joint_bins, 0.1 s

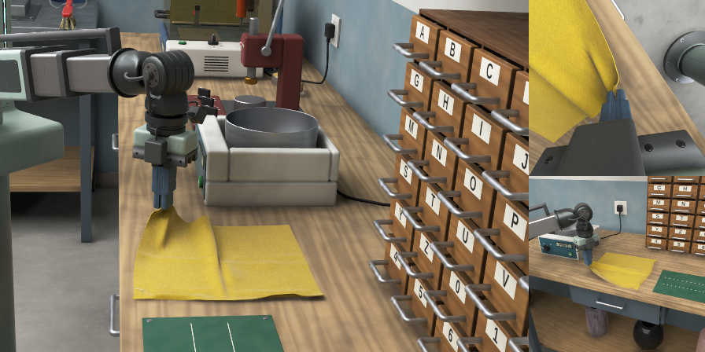R joints 7 101 80 111 0 -102 67, 721 -80 57, -1 -1 -100, -96 -27 1, 2. Camera 1642 -1113 595, -54 77 -33, 81 59 6

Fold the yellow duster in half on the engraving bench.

123 131 135 135 128 125 103 0
